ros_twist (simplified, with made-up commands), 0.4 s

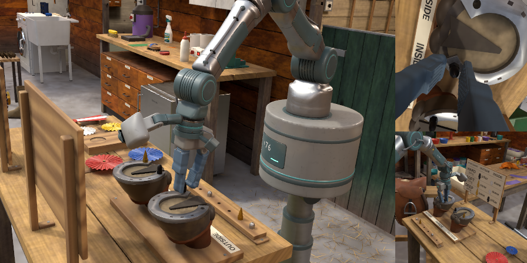R 634 304 140, 10 1 -99, 97 22 10, 22. Base. Camera 1004 1180 622, -40 -85 -34, -91 40 5

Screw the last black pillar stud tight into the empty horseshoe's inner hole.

twist: {linear: {x: -0.014, y: 0.016, z: -0.001}, angular: {x: -0.14, y: 0.16, z: 2.19}}
gripper: {position: 0.022}
cmd_vel: {linear: {x: 0.000, y: 0.000}, angular: {z: 0.000}}
